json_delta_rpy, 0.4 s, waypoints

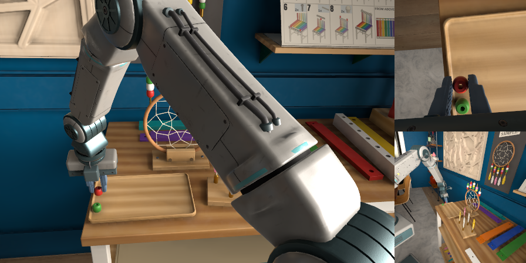R 663 56 49, 22 -11 -97, -44 -90 0, 21. Base. Camera -22 242 590, 71 -52 -48, -56 -82 5

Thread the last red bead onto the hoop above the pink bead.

{"arm": {"position": {"x": -0.2, "y": -49.4, "z": 75.0}, "rotation": {"roll": 0.1, "pitch": 0.1, "yaw": 0.0}, "grip": 0.09}, "base": {"forward": -0.1, "left": 0.2, "turn_left": 0.0}}
